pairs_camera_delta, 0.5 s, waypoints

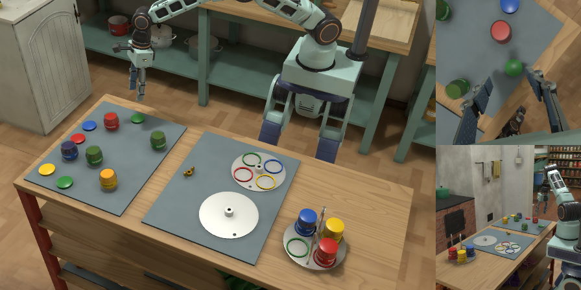R -299 -201 1741, -19 78 60, -45 -61 65, 67. Base. Camera 1999, 3 -73 -68

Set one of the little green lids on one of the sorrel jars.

position x=-12 y=+73 z=+77 rotation rx=+0.7 ry=+0.1 rz=-0.1
